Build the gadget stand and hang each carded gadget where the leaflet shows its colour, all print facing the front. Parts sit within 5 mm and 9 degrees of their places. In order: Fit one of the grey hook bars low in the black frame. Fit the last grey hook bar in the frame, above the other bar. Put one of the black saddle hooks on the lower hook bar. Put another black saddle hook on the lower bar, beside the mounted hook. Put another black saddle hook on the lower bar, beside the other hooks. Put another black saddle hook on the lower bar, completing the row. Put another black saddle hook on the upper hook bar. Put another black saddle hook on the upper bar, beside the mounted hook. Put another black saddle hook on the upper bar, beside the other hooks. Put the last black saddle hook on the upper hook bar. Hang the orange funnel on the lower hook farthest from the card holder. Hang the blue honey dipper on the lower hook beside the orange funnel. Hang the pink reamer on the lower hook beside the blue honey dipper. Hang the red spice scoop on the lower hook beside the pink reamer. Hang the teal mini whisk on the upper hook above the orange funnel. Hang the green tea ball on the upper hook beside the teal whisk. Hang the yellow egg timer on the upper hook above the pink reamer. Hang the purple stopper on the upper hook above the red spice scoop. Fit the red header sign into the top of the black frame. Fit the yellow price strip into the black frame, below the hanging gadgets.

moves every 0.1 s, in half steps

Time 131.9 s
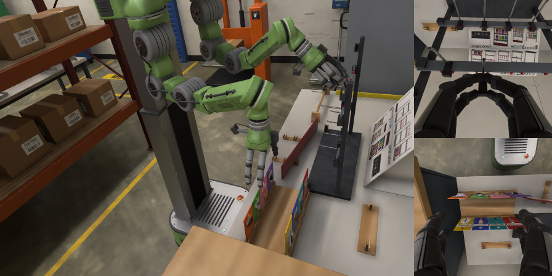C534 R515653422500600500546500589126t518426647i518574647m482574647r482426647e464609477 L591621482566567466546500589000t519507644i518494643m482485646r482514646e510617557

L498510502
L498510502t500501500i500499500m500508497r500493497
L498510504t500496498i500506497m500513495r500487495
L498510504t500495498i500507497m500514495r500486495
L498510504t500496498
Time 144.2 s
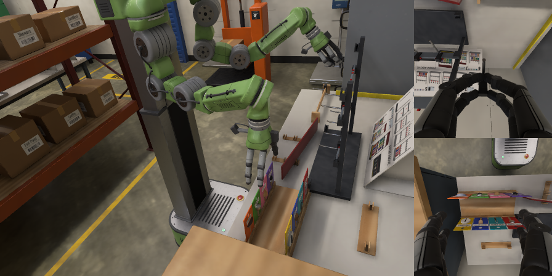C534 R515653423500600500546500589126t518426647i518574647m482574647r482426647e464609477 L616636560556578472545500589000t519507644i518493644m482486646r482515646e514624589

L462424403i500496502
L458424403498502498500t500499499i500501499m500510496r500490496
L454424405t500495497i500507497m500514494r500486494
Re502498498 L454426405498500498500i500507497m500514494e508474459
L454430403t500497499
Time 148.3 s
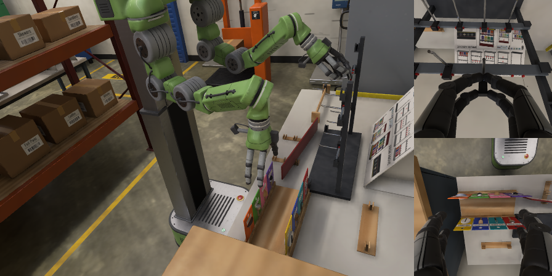C534 R515653422500600500546500589126t518426647i518574647m482574647r482426647e464609477 L600623500566568467546499589000t519507644i518494643m482486646r482515646e511621566

L498510504m500514495r500486495
L498508504t500503501i500496501m500505498r500495498
L498508502
L498510502t500503501
L502506500503500506500t500498499i500502499m500511496r500489496
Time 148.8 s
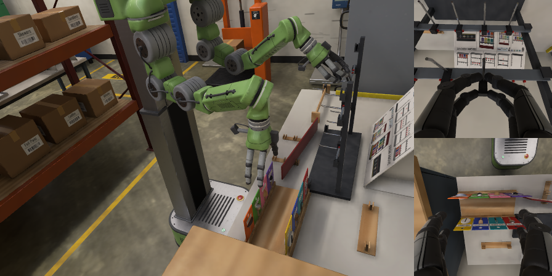C534 R515653422500600500546500589126t518426647i518574647m482574647r482426647e464609477 L600626500565568467546499589003t519510645i518490644m482485646r482515646e510622567

L508500499507500513500t500495498i500507498m500514495r500486495
L510498497510500521500
L508500497513502528500i500505498
L506502499513500528500t500501500i500499500m500510497r500490497
L504504500512500523500t500503501i500495501m500505498r500495498
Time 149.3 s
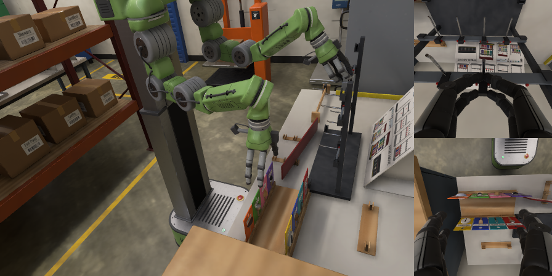C534 R515653422500600500546500589126t518426647i518574647m482574647r482426647e464609477 L602627499549583475546500589000t519508644i518493643m482485647r482515646e519612561

L502506500508500517500
L500508502503500508500t500499500i500501500m500509497r500491497
L498506502502500504500t500495498i500507498m500514495r500486495
L498502504
Li500505498
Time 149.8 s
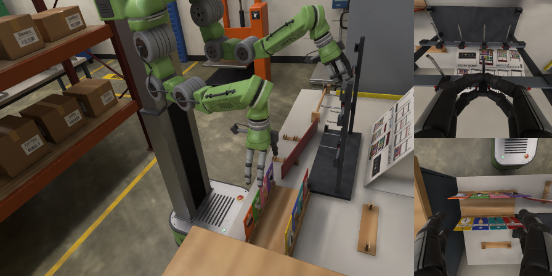C534 R515653422500600500546500589126t518426647i518574647m482574647r482426647e464609477 L602628499544587478546500589000t519507644i518494643m482486646r482515646e522608559

Lt500501500i500499500m500509497r500491497
Lt500503501i500495501m500505498r500495498
Lt500503501
Lt500501500i500499500m500508497r500492497
Lt500496498i500506498m500513495r500487495
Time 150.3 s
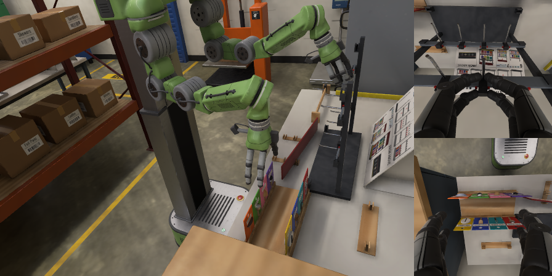C534 R515653422500600500546500589126t518426647i518574647m482574647r482426647e464609477 L602628499544587478546500589003t519509645i518490644m482485646r482515646e523608559

hold
Lt500502500i500499500m500507497r500493497
Lt500510503i500490503m500499500r500501500
Lt500512503i500487504m500495501r500505501
Li500489503m500494501r500505501
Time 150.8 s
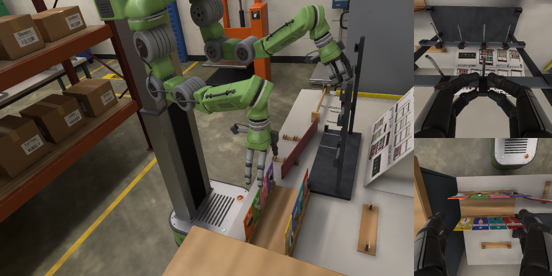C534 R515653422500600500546500589126t518426647i518574647m482574647r482426647e464609477 L602628499544587478546500589017t519517646i518484646m482484646r482518647e522608559

Li500494501m500494501r500505501
Lt500502500m500494501r500502500
Lm500494501
Lm500494501
Lm500498500
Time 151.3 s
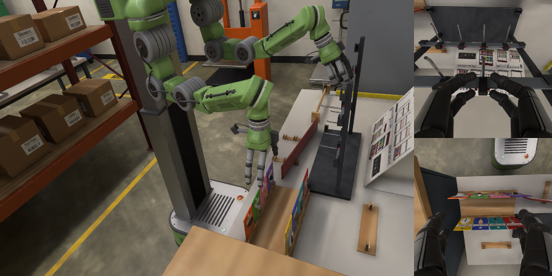C534 R515653422500600500546500589126t518426647i518574647m482574647r482426647e464609477 L602629499544587478546500589024t519520647i518480647m482477647r482520647e522608559

Lm500501500
Lm500503500
hold
L495490506i500501500m500501500r500499500
L487472511t500496499i500506498m500505498r500494498
L482464522t500499500i500501500m500502500r500498500
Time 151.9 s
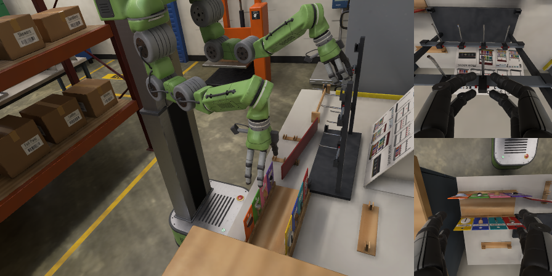C534 R515653422500600500546500589126t518426647i518574647m482574647r482426647e464609477 L601626500544587478546500589022t519519646i518481646m482480646r482519647e522607559

L485472547t500498499i500503499m500504499r500496499
L496490576500500498500t500501501i500498501m500499501r500501501
L509508606498500498500
L517524622
L523534629498498498500r500501500
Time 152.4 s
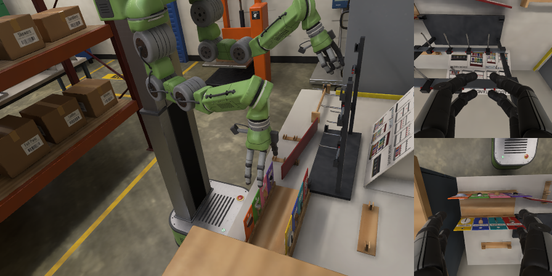C534 R515653422500600500546500589126t518426647i518574647m482574647r482426647e464609477 L602625521545586477546500589021t519519647i518482647m482482647r482518647e518612571

L527542629
L531550626
L532554620
L532556618
L532558620500500498500
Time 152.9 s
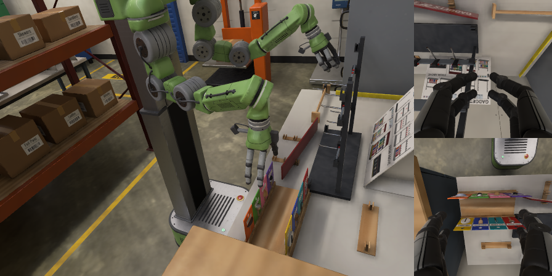C534 R515653422500600500546500589126t518426647i518574647m482574647r482426647e464609477 L610639555546586476546500589021t519519647i518482647m482482647r482518647e515620585

L528560620
L526562617
L524562617
L522564615
L520568615
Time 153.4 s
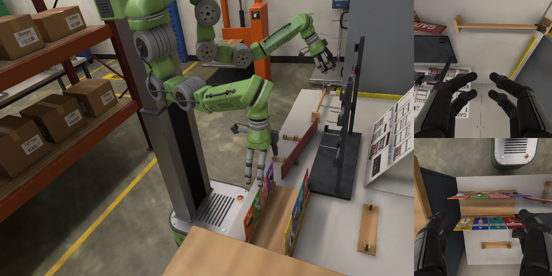C534 R515653423500600500546500589126t518426647i518574647m482574647r482426647e464609477 L618656586546585475546501589021t519519647i518482647m482482647r482518647e516626595

L518568615500498498500
L518568615
L518568613
L517564608
L516560598
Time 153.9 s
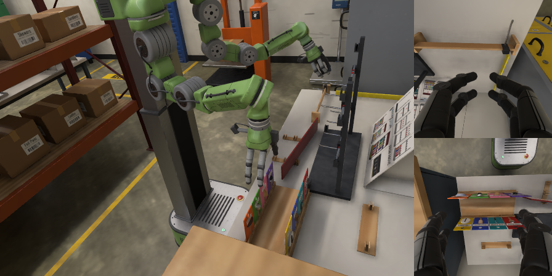C534 R515653423500600500546500589126t518426647i518574647m482574647r482426647e464609477 L624675617546585475546501589021t519519647i518482647m482482647r482518647e522628606

L512552576
L507546551
L503540528
L501536514
L500534504
